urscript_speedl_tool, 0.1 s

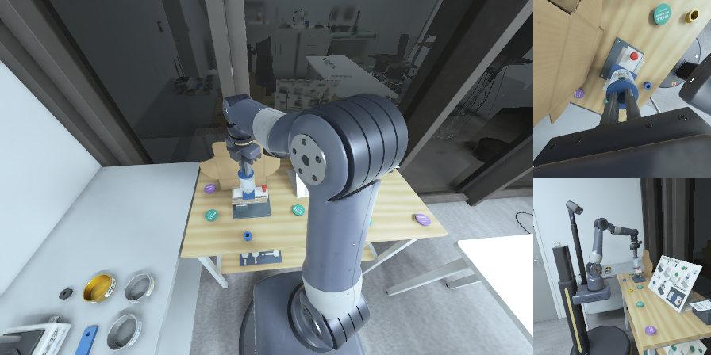R -73 448 440, -1 100 -1, 77 0 -64, 14. Base. Camera 1497, 0 74 67, 100 0 0

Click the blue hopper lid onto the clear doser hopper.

speedl(in_tool([0.003, 0.002, 0.009, -0.01, 0.06, 0.05]), a=5)
rq_move(255)
set_base([0.000, 0.000, 0.00])
